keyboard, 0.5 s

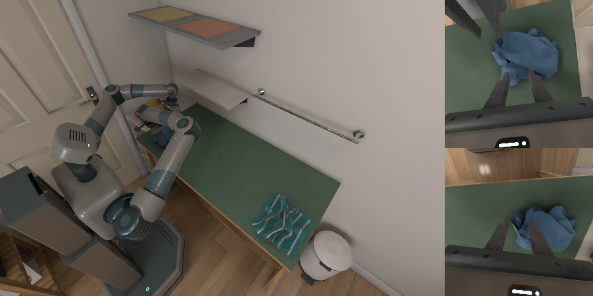R -374 911 914, 15 98 15, -59 -4 81, 45. L -334 891 1035, -15 98 -16, -71 1 70, 45. Base. Camera 995, 1 73 68, 100 -2 0

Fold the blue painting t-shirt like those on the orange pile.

R> a14 f4 w12 q1 l1 L> d1 f2 s1 q2
